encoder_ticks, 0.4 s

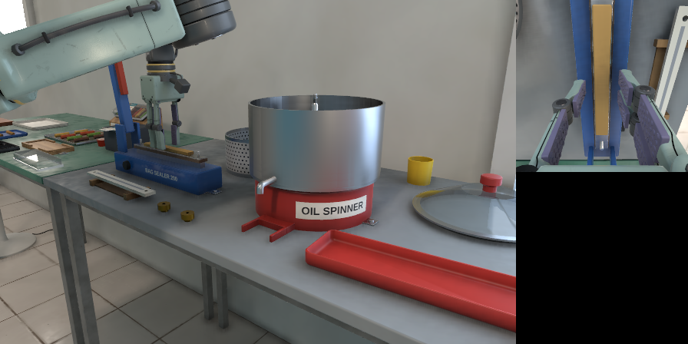R joints 34 108 -89 101 108 -88 -23, 699 159 860, -1 0 -100, -100 0 1, 39. Torso joints 582. Base. Camera 146 -601 1048, 73 63 -29, 65 -76 -2
2430,3277,1033,3200,3279,1052,1791,39,582,0,0,2048

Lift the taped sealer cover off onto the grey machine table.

2435,3269,1030,3210,3267,1063,1794,0,582,0,0,2048
